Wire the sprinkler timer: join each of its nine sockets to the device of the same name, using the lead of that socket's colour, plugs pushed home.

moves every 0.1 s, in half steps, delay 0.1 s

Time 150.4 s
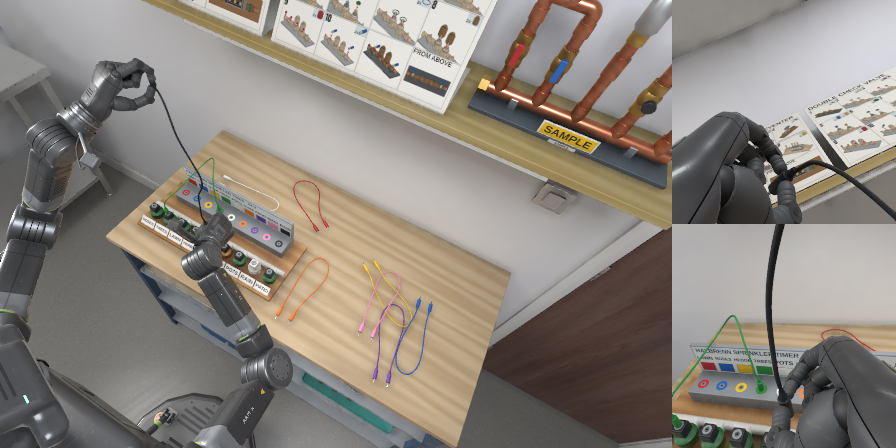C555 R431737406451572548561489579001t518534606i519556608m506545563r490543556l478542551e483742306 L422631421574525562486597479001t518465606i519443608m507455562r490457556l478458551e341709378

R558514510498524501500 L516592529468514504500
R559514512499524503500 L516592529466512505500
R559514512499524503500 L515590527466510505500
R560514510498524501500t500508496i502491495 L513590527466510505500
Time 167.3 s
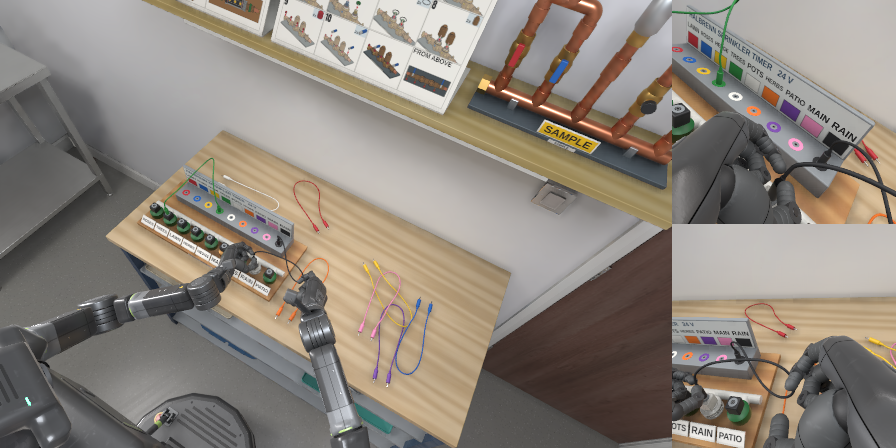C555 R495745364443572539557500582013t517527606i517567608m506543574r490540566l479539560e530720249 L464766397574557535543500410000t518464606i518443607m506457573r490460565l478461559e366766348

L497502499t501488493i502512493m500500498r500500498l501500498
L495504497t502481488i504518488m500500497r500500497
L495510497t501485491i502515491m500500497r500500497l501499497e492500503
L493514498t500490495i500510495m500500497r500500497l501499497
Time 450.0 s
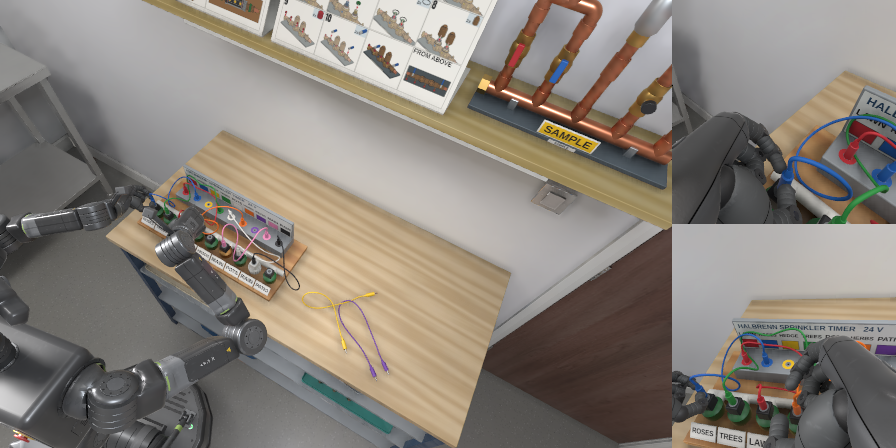C555 R407745413443572540557500582014t517527606i517568608m506543574r490540566l478539560e463765335 L376769446562573529543499410005t517468606i519441608m507455563r490457556l478458551e282759401

L501486497m500500506r500501503l501502506
Lm500500506r500502506l500501503
Lm500500506r500501504l501502503
Lm500501504r500500504l501502503
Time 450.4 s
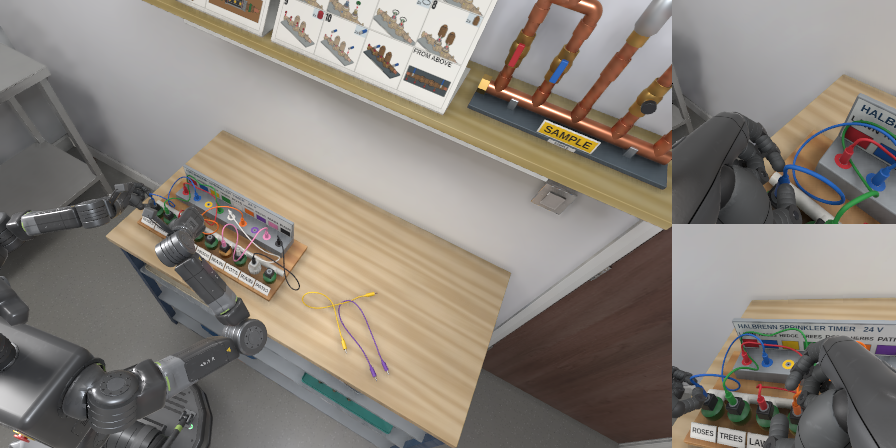C555 R407745413443572540557500582014t517527606i517568608m506543574r490540566l478539560e463765335 L376766446562573529543500410005t517467606i518439608m507455569r490459560l478460555e283757401

Lm500501504r500500502
L500498500502500499500t501495500i501505500r500501503l500500503
L503498501t501493497i501507497m499500500r500501501l500499501
L503498501t500499500i500501500m500500501r500500502l500499501
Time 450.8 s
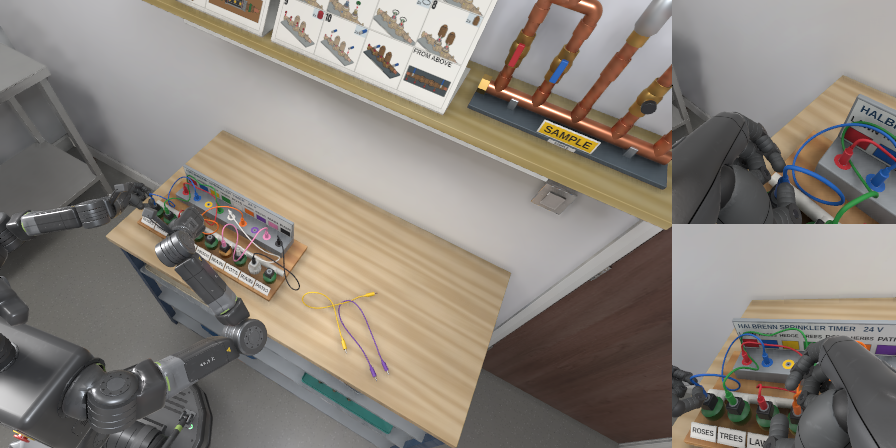C555 R407745413443572540557500582014t517527606i517568608m506543574r490540566l478539560e463765335 L376766446562573530543500410001t517465606i518441608m507457574r490460565l479461559e283758401

Lt500499499i500503499m499500500r500500501
L499502498t501490494i502511494m500500498r500500498l501500498
L497506497t503480488i504519487m500500497r500500497
L497512497t503479486i504520486m500500497l501500497
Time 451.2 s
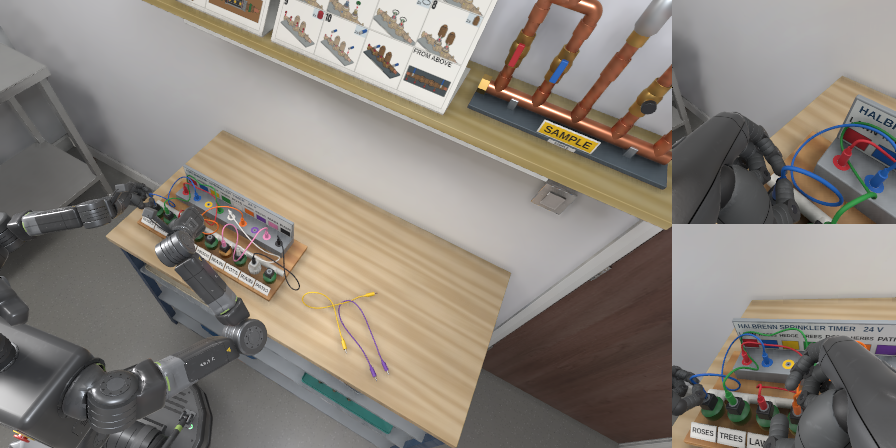C555 R407745413443572540557500582014t517527606i517568608m506543574r490540566l478539560e463765335 L377766447562573530543500410000t518463605i519444607m506457573r490460565l479461558e284758401

L495518497t502481488i504518488m500500497r500500497l501500497
L495522497500500500500t501483490i503516491m500500497r500500497e490506495
L496528499t500485491i502513493m500500497l500500498e490506495
L496534499t499488493i502510496m500500497r500500497l500500498
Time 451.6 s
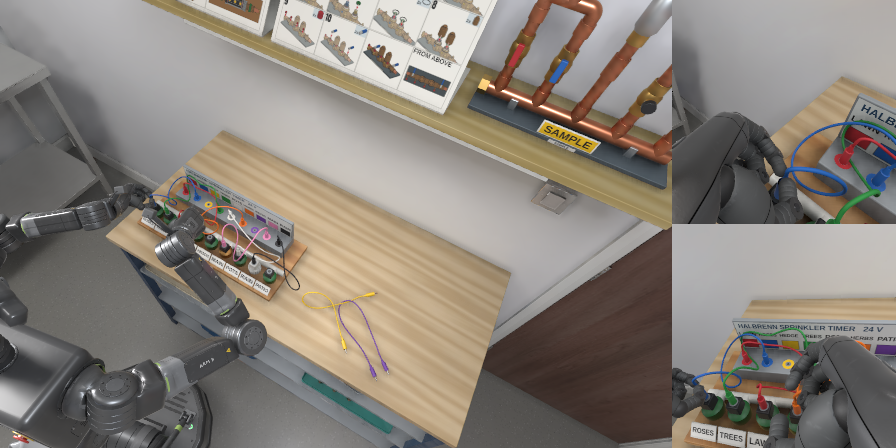C555 R407745413443572540557500582014t517527606i517568608m506543574r490540566l478539560e463765335 L376768446563572531543501410000t520464606i519446606m506456569r490460561l479461555e282758401

L498534501t498490494i501508497m500500497l500500498
L500532500t497491495i501507498m500500497r500499497l500499498
Lm500500497l500499498
Lt497489495i502508498m500499498
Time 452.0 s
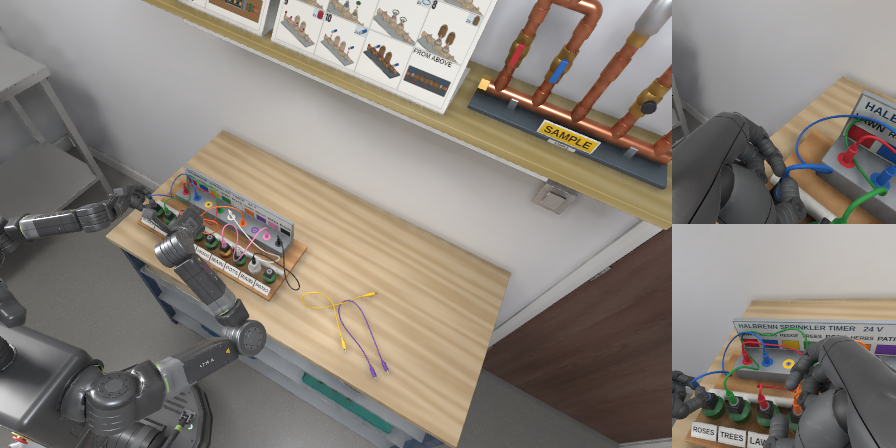C555 R407745413443572540557500582014t517527606i517568608m506543574r490540566l478539560e463765335 L375769447563571531543501410000t522464606i519446605m506456565r490460558l479460553e281759400

Lt497487494i502509497m500499498r500499499l500499499
Li501510496m500499499
Rt500502500i500497500 L502526499t497487494i498510496
R507498502501500496500t500503499i500497499 L500512500498500501500t497493497i496506497m500500502r500500501l500500501
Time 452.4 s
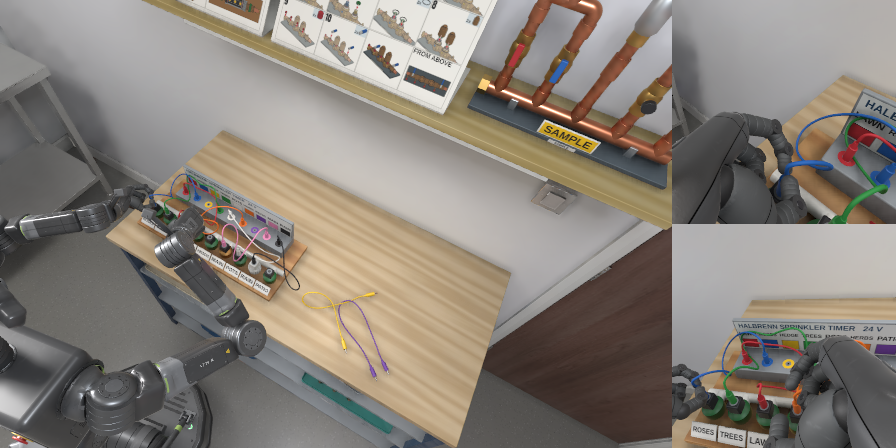C555 R407745413443572540557500582014t517527606i517568608m506543574r490540566l478539560e463765335 L376769446563571531543501410000t523463605i523446606m506455563r490459557l478459551e281759400

R513496502501502491500t501513495i502488495m500500498r500500498l501500498 L496504499500500500500t496503500i497497500m500501507r500501504l500501503
R521494501501502483500t500503500i500497500m501500500r499500500l501500500 L492502496t496509501i497489501m500501507r500501508l500501505
R531492498501502477500t501508497i501492497m500500499r500500499l500500499 L487500494t496511502i497487502m500500506r500501507
R540490495500502468500t500494503i499504503m500500501r500500501l500500501 L482494491t496511503i498489502m500500506
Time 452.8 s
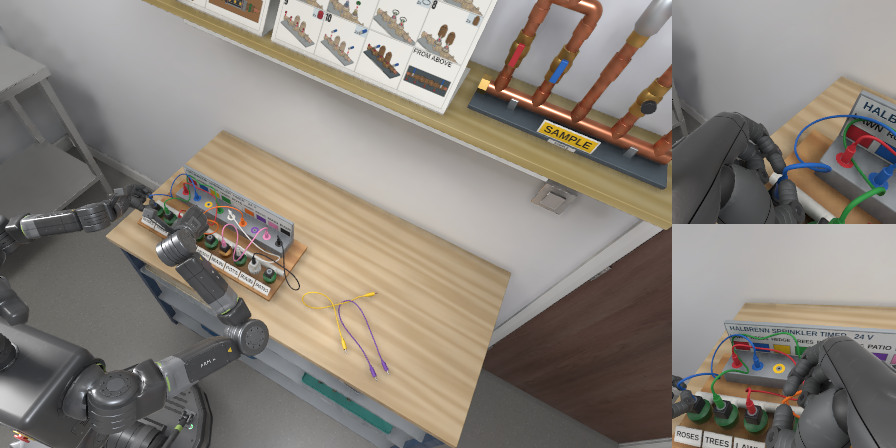C555 R411745414449576540557495582002t517534604i518560606m506543573r490540566l479539559e465764335 L375769447563571531543501410005t520467605i518439607m506456569r490460562l478460555e281759400

R547488495499504465500t500496502 L479484488t498505501i499496501r500500502l500500502
R552490498496504463500 L472472486t500501500
R552490500496504463500 L469460483t501498499i500501500l500500502
R552490498494502464500 L475444483500504500500l501501502e478470503
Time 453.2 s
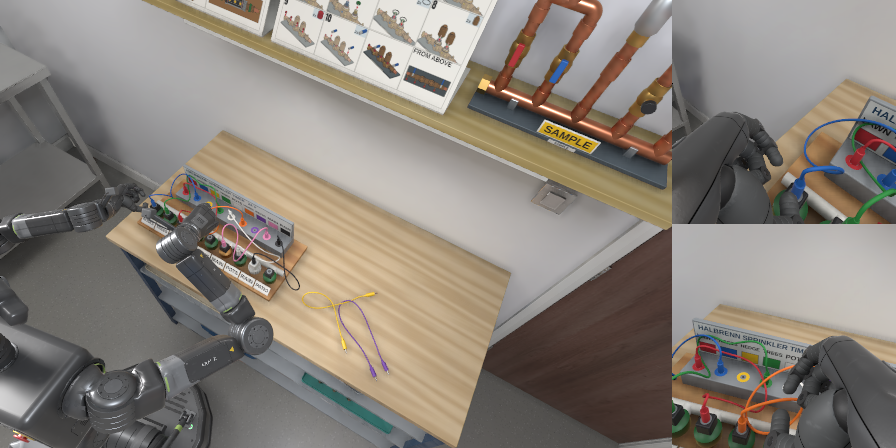C555 R422744413470587540556482581007t517531607i518563608m506543574r490540566l479539559e468757334 L371765445563571531543501410015t517475607i517432608m506456574r490460566l478460558e277758400

R550490498493502465500 L486430482500508500500e485462507
R552490498489502466500 L503418484500514500500e500458513
R550492498487502466500e512462498 L522414484501522502500e513458515
R552492498485504467500 L542412486499530503500e527456517
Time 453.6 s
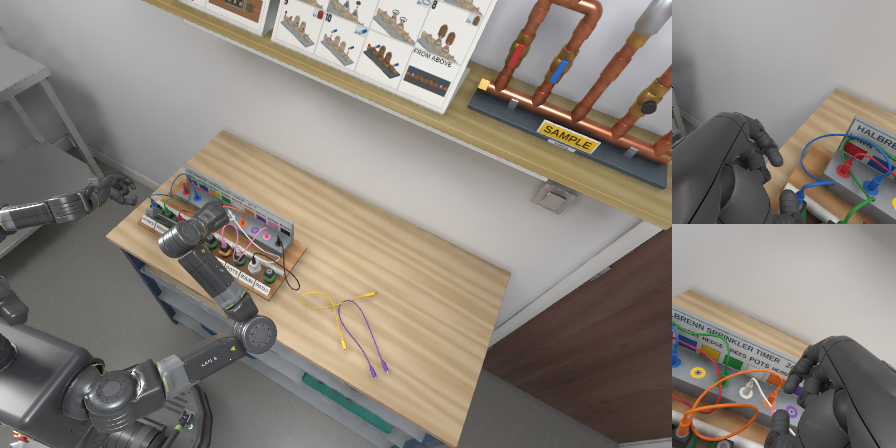C555 R433742413494594534552474582008t517531607i518564608m506543574r490540566l479539559e471750333 L369751441565571527536501407014t517473606i517433608m506456574r490460566l479461559e275751401

R552490498485504467500 L554412486498536501500e537456517
R550490498483502468500 L560414484498538501500e544456517
R551490500481502468500 L562414484501538502500e547456516
R550490498479502469500 L560412484501538502500e551452513
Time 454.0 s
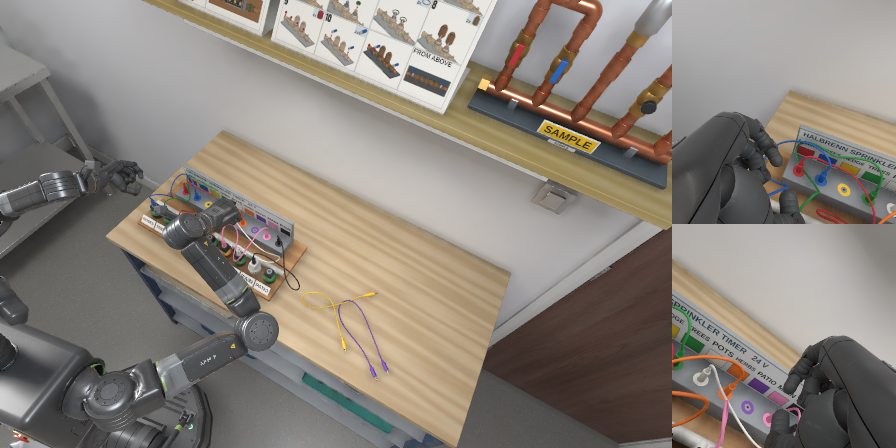C555 R445741412516596522547472584008t517531607i518564608m506543574r490540566l479539559e473743332 L381734438569572509512501401014t517473606i517433608m506456574r490460566l479461559e282742404

R550492498480502471500 L558414485500538500500e552452510
R546492498479502475500 L553424487500534500500
R537492498481502481500 L547434489500528500500
R525492500487502485500 L533452491500520500500
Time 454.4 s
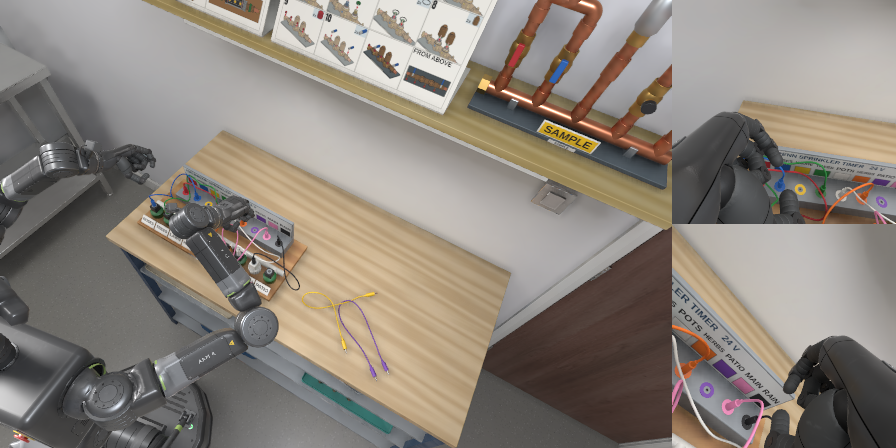C555 R456739412535593507543477587008t517531607i518564608m506543574r490540566l479539559e473737333 L393717434568573491486501401014t517473606i517433608m506456574r490460566l479461559e292732407

R516496499492500490500 L519468494500512500500
R506496498496500495500 L507484496
hold
hold
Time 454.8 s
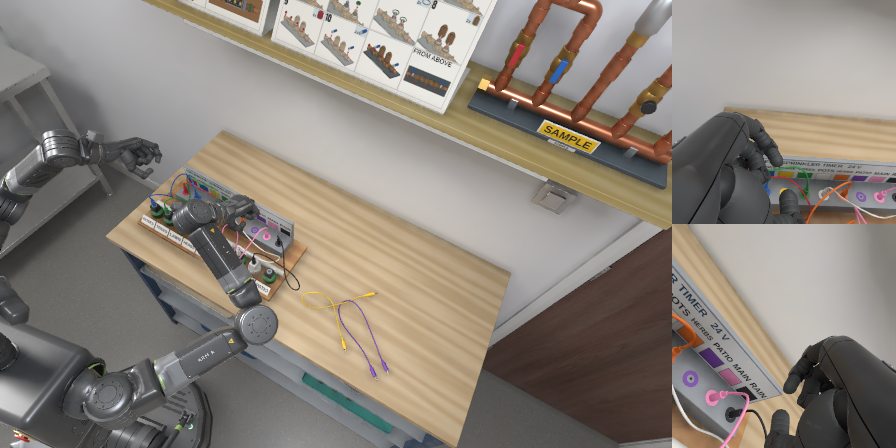C555 R460739412540592502542479588008t517531607i518564608m506543574r490540566l479539559e473735333 L397712433567573486478500402014t517473606i517433608m506456574r490460566l479461559e298727407

hold
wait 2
R497498499 L496500499
hold
hold
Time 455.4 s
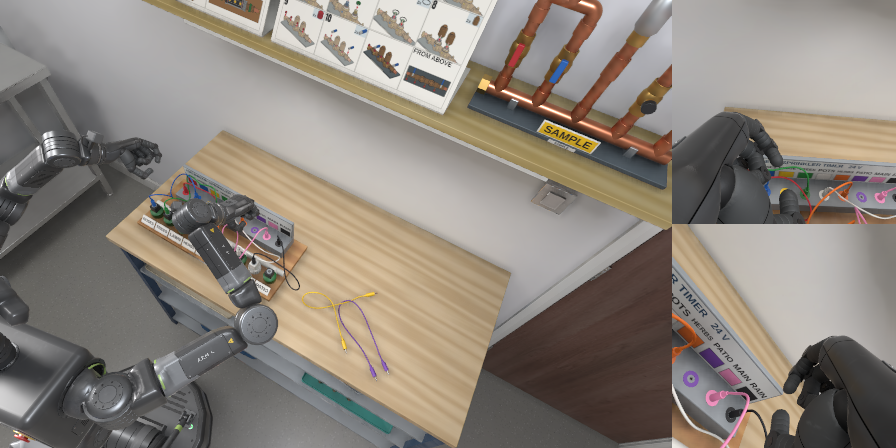C555 R460739412540592502542479588008t517531607i518564608m506543574r490540566l479539559e473735334 L396712433567573486479500402014t517473606i517433608m506456574r490460566l479461559e298728407

R497498499
hold
B500500499
B502497493
B505492480
B508486465
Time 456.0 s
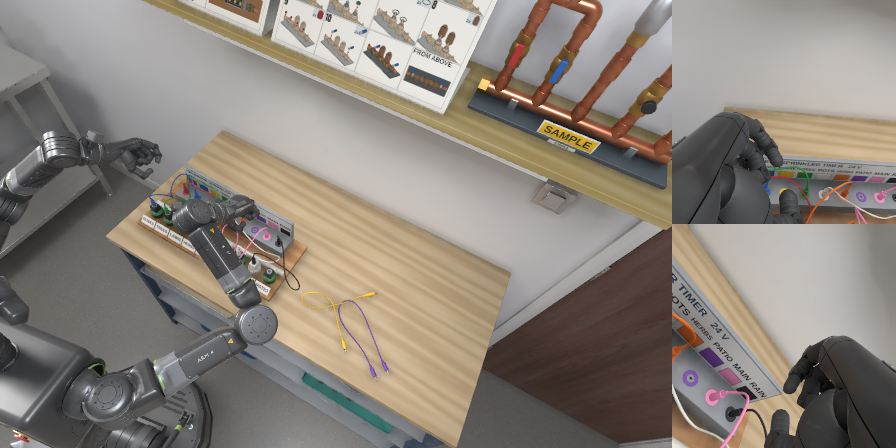C555 R460739411540592502543479588008t517531607i518564608m506543574r490540566l479539559e473735333 L397712433567573485478500402014t517473606i517433608m506456574r490460566l479461559e299728407

B511481451
B514477441
B515474434
B516471428
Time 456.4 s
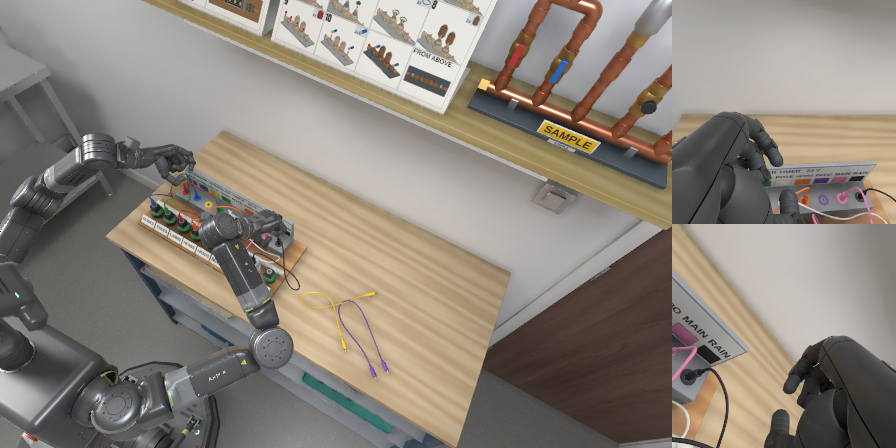C555 R484739397540592496555480581008t517531607i518564608m506543574r490540566l479539559e486735317 L424712427564573476465500406014t517473606i517433608m506456574r490460566l479461559e323728414

B516470426
B516471428
B515473433
B514476439
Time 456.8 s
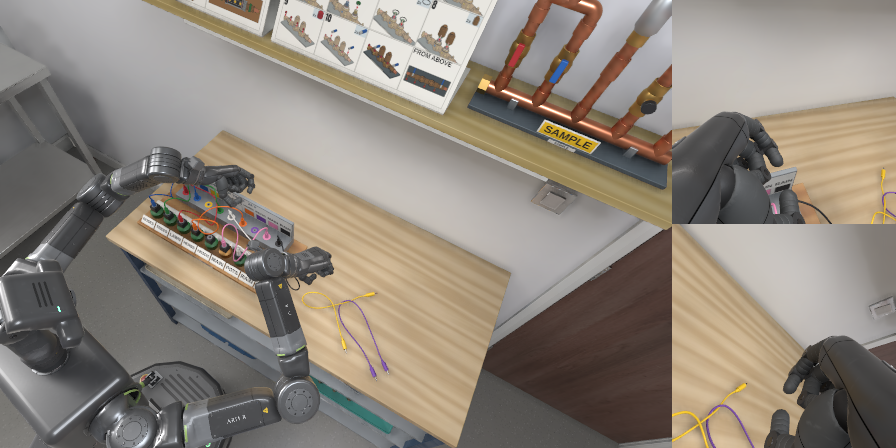C555 R517739367538592488571480568008t517531607i518564608m506543574r490540566l479539559e501735289 L465712409557573463446500416014t517473606i517433608m506456574r490460566l479461559e363728419

B511481451
B508486463
B505491477
hold
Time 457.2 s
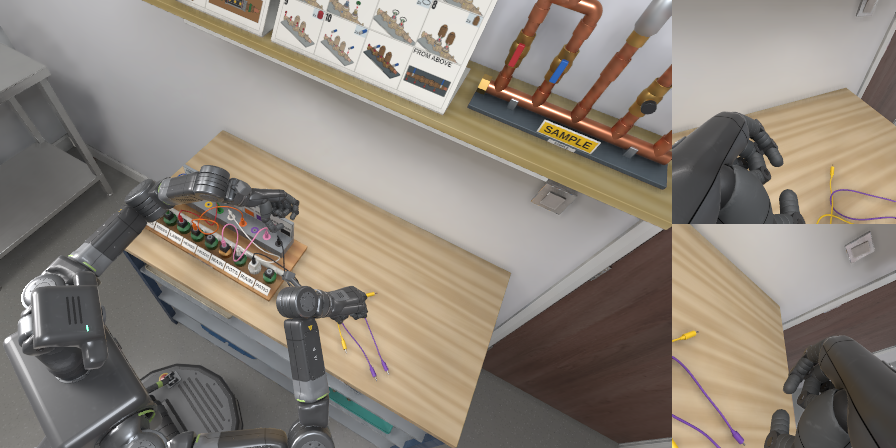C555 R536739341536592482580480556008t517531607i518564608m506543574r490540566l479539559e508735267 L491712391551573455433500425014t517473606i517433608m506456574r490460566l479461559e392728417

hold
R496498501 L494500502t500501500i500501500 B500500500
R497508499497500499500 L497512499t500497500i500502500
R501526497496500499500 L503530495t500493498i501508497m500500499r500500499l500500499
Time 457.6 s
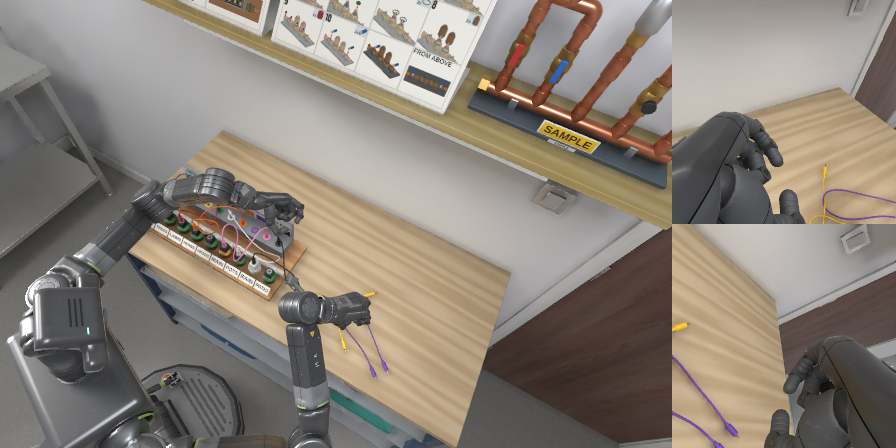C555 R536739339536592482581479555008t517531607i518564608m506543574r490540566l479539559e509735265 L492712390551573454432500426014t517473606i517433608m506456574r490460566l479461559e394728416

R499548498489500499500 L501552497t500499500i500502500m500500499r500500501l500500501
R496562501484500497500 L496568501t500498499i501504498r499500500l501500500
R494582502480500496500 L494578502t501488495i502512494m500500498r500499498l500500498
R494592502480502496500 L494572502t500500501i500500501m500500501r499500500l500500499
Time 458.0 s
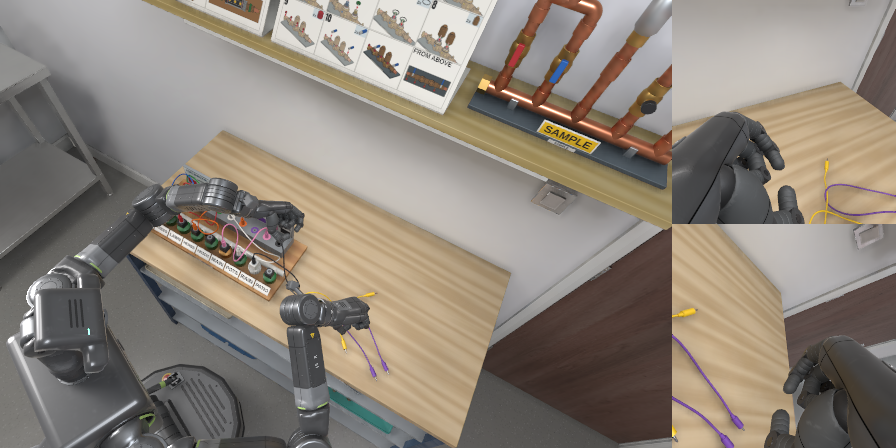C555 R537748338537590475581483556008t517531607i518564608m506543574r490540566l479539559e509739265 L493722389550573454432500427008t517470606i518437607m506456574r490460566l479461560e393735417

R494600500479502499500 L496560499t500502502r500500501l500500501
R496598499479500499500e495532510 L497542499
R496592499480500498500e495528510 L497520499
R496582501485500499500e493528511
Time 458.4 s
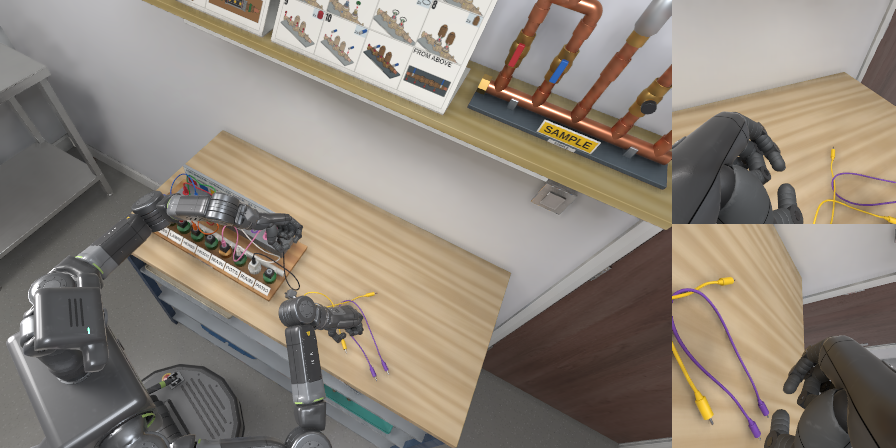C555 R536768338538584461581490557008t517531607i518564608m506543574r490540566l479539559e508746266 L493735389550573454432500426006t518468606i518438608m506457574r490460566l479461560e390743418

R496566501490500501500
R497548499 L497498499
R497532499498500501500
R499520498
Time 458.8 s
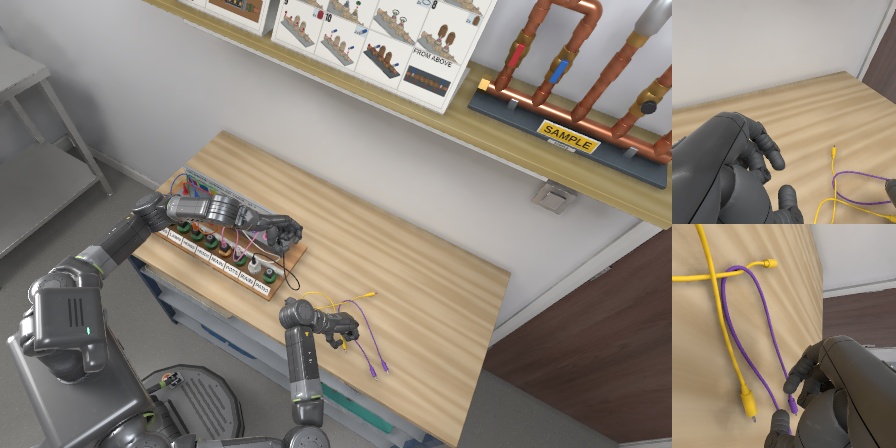C555 R536782338537581455581495558008t517531607i518564608m506543574r490540566l479539559e506752267 L493736389550573454432500426007t518469606i518437608m506457574r490460566l479461560e389744418

hold
hold
hold
hold
hold
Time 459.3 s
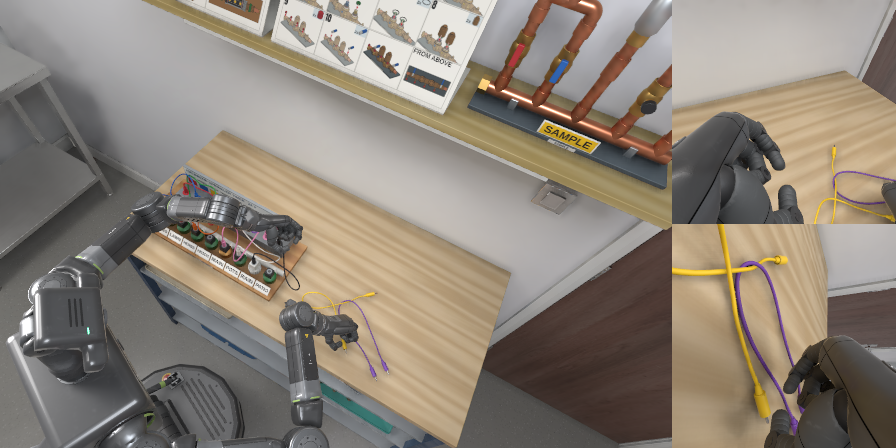C555 R536785338537581454581495558008t517531607i518564608m506543574r490540566l479539559e506753267 L493736389550573454432500427007t518469606i518437608m506457574r490460566l479461560e389744418

hold
R499496498 L499496496
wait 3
R497504499t500498500i500501500
R499510498
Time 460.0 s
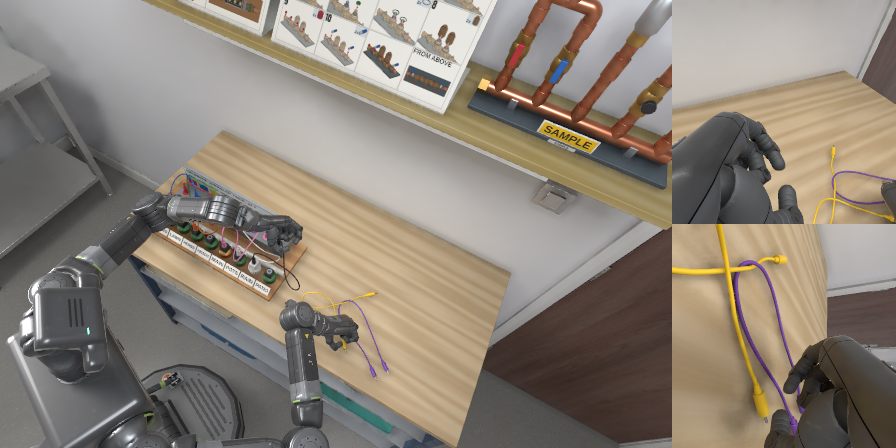C555 R536785338537581454581495558008t517531607i518564608m506543574r490540566l479539559e506753267 L493736389550573454432500427007t518469606i518437608m506457574r490460566l479461560e390744418

R499516498499500498500
R499518498
R497518499
R499514498
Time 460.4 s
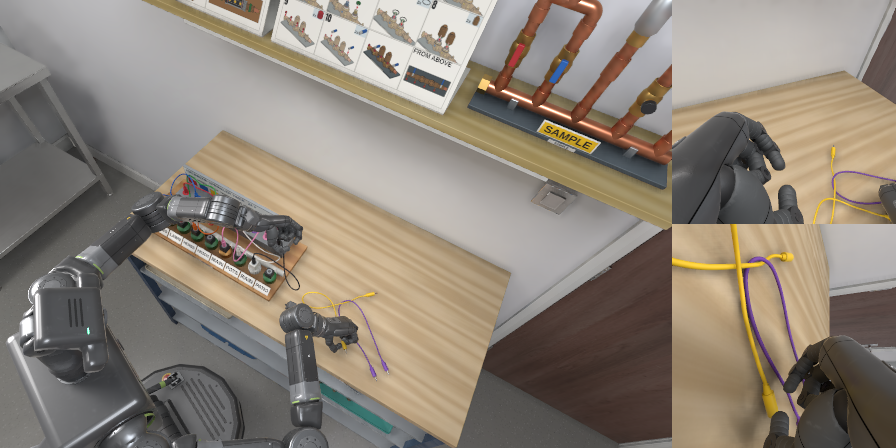C555 R536788338538580454581495558010t517529607i518564608m506543574r490540566l479539559e506755267 L493736389550573454432500427007t518469606i518437608m506457574r490460566l479461560e390744418

R499512498
R497508499
hold
hold
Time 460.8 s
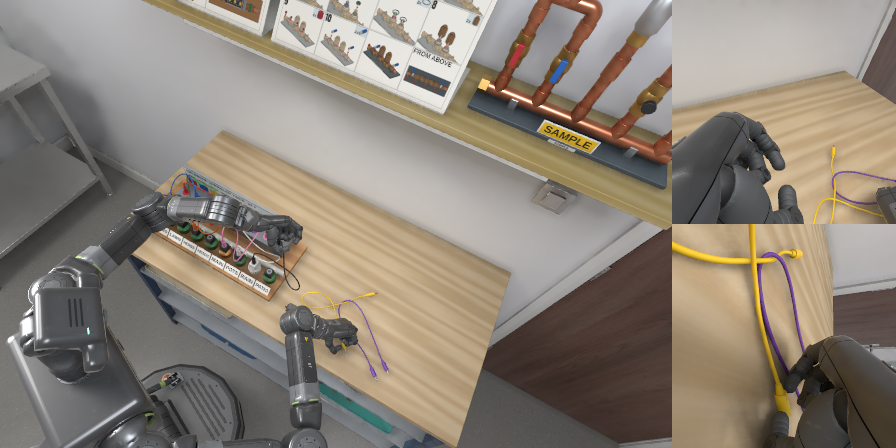C555 R536791337538580454581495558010t517529606i518564608m506543574r490540566l479539559e505756266 L493736389550573454432500427007t518469606i518437608m506457574r490460566l479461560e389744418

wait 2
R498498501502502499500t500503500i500497500
R496498501t501505500i501495500
Ri501495500
Rt501503500i501494499
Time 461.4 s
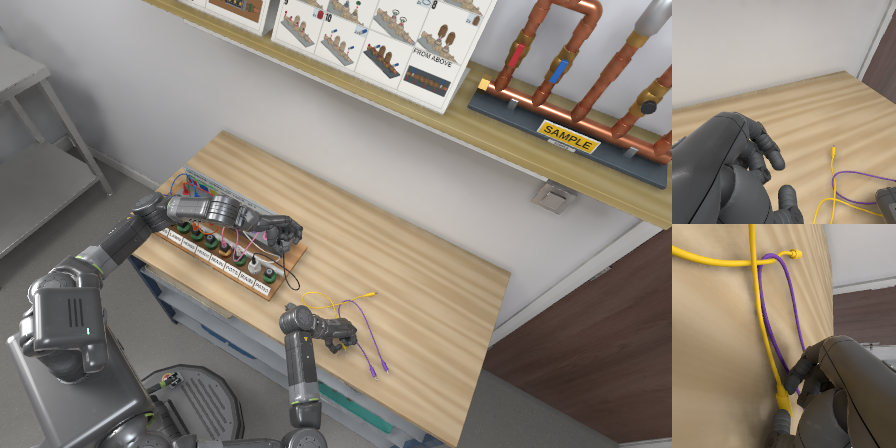C555 R536791338538581455582494557005t517532606i518561608m506543574r490540566l479539559e505756267 L493736389550573454432500427007t518469606i518437608m506457574r490460566l479461560e389744418

Ri500494500
Ri499499500
Rt501502498i501497498r500500499l500500499
Rt501507496i501493495m500500497r500500497l500500498
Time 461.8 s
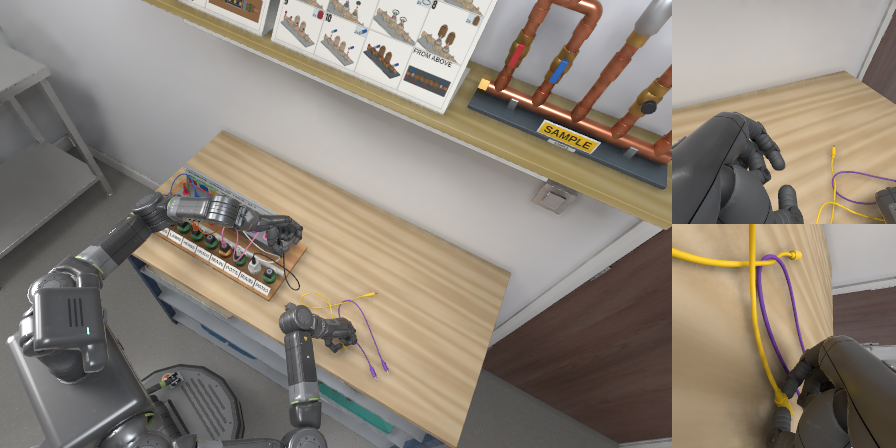C555 R536791338538581455582494557002t517533606i518558608m506543574r490540566l479539559e505756267 L493736389550573454432500426007t518469606i518437608m506457574r490460566l479461560e389744418

Rt501507496i502492495l501500497 Lt500502500i500498500
R497494499t501503498i501496498m500500497r500500497 Lt500504500i500496500
R497488499m500500497r500500497l501501497
R498476501500498500500m500500497r500500497
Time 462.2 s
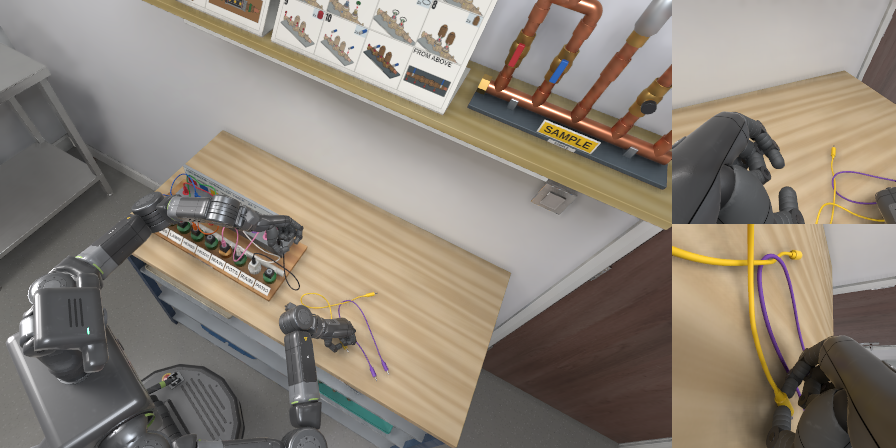C555 R536791338538581454582494557001t518534606i519557607m506543570r490540563l479539556e505756267 L493736389550573454432500427011t518471606i518435608m506457574r490460566l479461560e389744418

R498464501t500502498m500500497r500500497l500500498
R499448503501498497500m500500497r500500497l500500498e507474502
R499432504504496492500e509468501
R499416509508492487500m500500497r500501497l500501498e508466497
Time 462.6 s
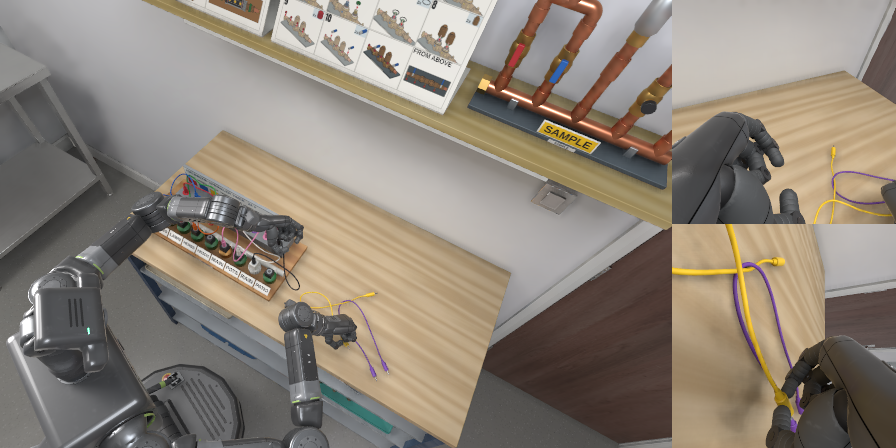C555 R536783338539581456581493558001t518534606i519557607m506543567r490540559l479540553e506753267 L493736389550573454432500427013t518473606i518433608m506457574r490460566l479461560e390744418

R496404512511490484500e507466496
R498394513515490480500e507464496
R497396511517490480500m500501498r499501499l500501499e506466494
R498394513518488479500e506464492
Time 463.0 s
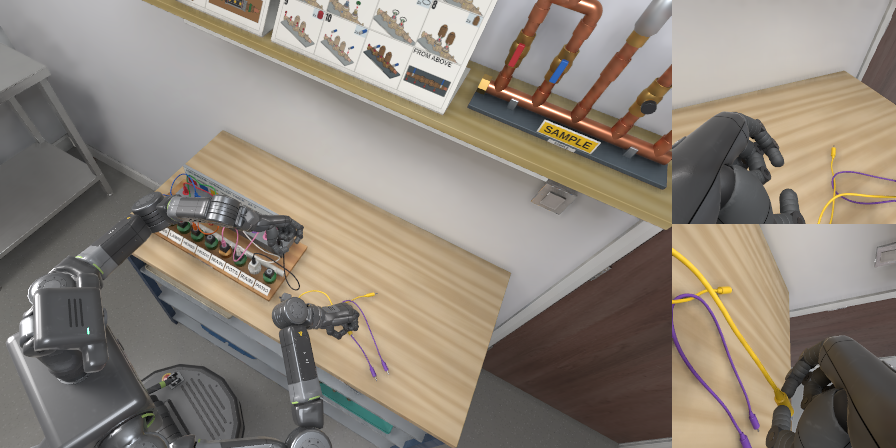C555 R536763341552578466575478563001t518534606i519557607m506543564r490541557l479540552e508746266 L493736389550573454432500427013t518473606i518433608m506457574r490460566l479461560e389744418

R498394513519486481500t500504498i501494498m500501499r500501499l500501499
R499392515520486483500
R498394513520486483500
R498394513522484482500m500501500r499501499
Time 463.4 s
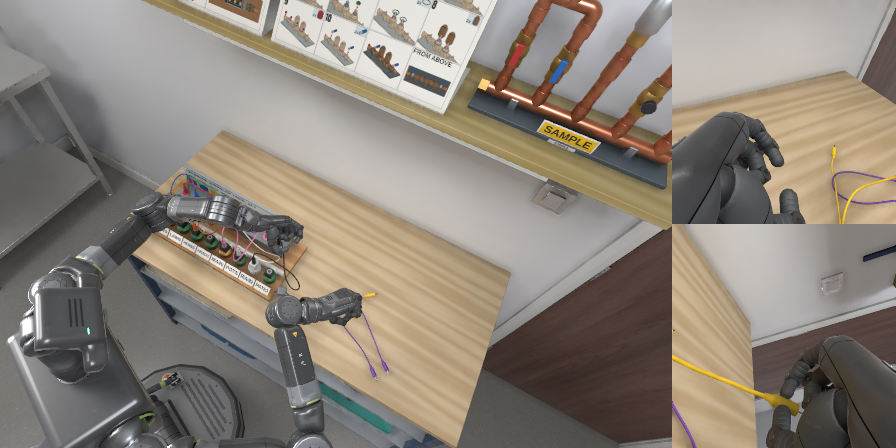C555 R537741345564574482565460565001t518535606i519557608m506544563r490542556l478542551e509739265 L493736389550573454432500427013t518473606i518433608m506457574r490460566l479461560e390744418

R498394513522484484500e502468487
R498394513523484486500e501468489
R498392513525482486500e499470492
R499392515525482486500e500476494
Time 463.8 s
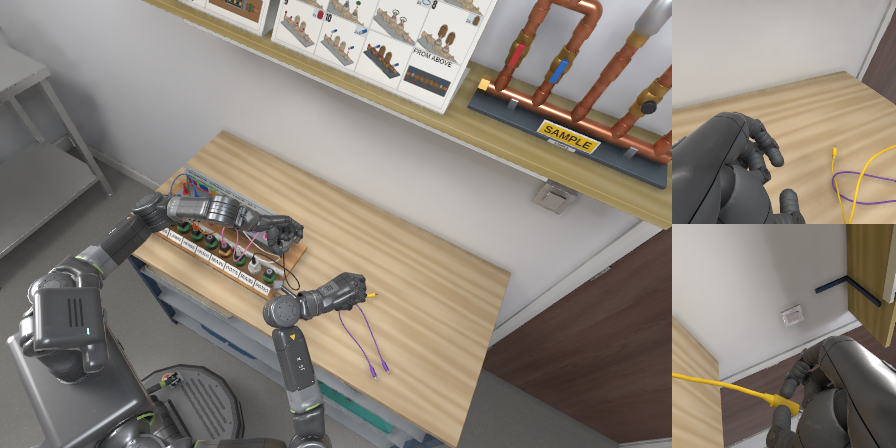C555 R537719349573568501552443564001t518535606i519557608m506545563r489543556l478542551e509732263 L493736389550573454432500427013t518473606i518433608m506457574r490460566l479461560e389744418

R498396513525482487500t500505498i500494497e500480494
R498392513526480489500e499478496
R500396513526480489500t500506497i501493496
R500400513528480489500t500505498i501495497
